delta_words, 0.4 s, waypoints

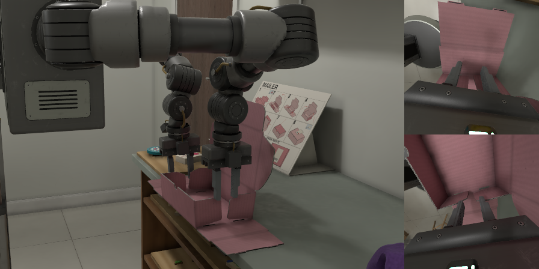R 64 385 1089, 1 100 1, 92 -1 40, 35. L -53 423 1339, 7 100 2, 95 -7 30, 44. Camera 1264, 0 22 98, 100 -2 0

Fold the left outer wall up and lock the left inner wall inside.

R left 1 down 11 tipnear 1 open 2 L left 55 up 6 away 62 tipaway 4 cw 30 tipright 15 open 9
